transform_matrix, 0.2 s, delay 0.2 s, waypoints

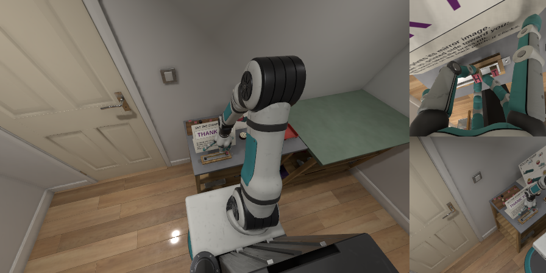R 450 -44 65, 0 0 -100, -97 -23 0, 21, tips 0 -19 146, 105 -34 136, 11 14 146, -11 15 147, -106 -35 135. Base. Camera 14 170 818, 59 -14 -80, -23 -97 0
matrix: 0.227 -0.974 -0.003 0.450 -0.974 -0.227 0.004 -0.044 -0.004 0.002 -1.000 0.065; gripper: 0.021; thumb: 0.000 -0.019 0.146; index: 0.105 -0.034 0.136; middle: 0.011 0.014 0.146; ring: -0.011 0.015 0.147; little: -0.106 -0.035 0.135
base: 0.000 0.000 0.000

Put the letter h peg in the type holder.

matrix: 0.225 -0.974 -0.004 0.450 -0.974 -0.225 0.003 -0.044 -0.004 0.003 -1.000 0.064; gripper: 0.006; thumb: 0.000 -0.017 0.145; index: 0.109 -0.035 0.133; middle: 0.009 0.014 0.146; ring: -0.009 0.012 0.146
